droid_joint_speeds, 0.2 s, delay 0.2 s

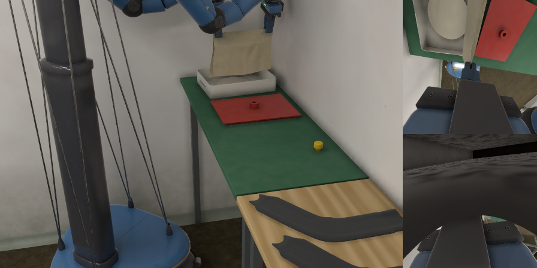R joints 22 33 85 16 -110 26, 618 -367 260, 21 19 -96, -63 -72 -29, 8. L joints -46 41 72 9 -109 7, 464 -225 256, -7 -13 -99, -66 -74 15, 2. Torso joints 777. Base. Camera -1146 -1193 744, 75 49 -44, 54 -84 -3

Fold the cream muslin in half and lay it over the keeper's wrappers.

[-0.02, 0.01, -0.02, -0.02, 0.01, 0.01, 0.96, 0.02, 0.00, 0.00, 0.01, 0.00, -0.02, 1.00, 0.000, -0.001, -0.001, 0.00]
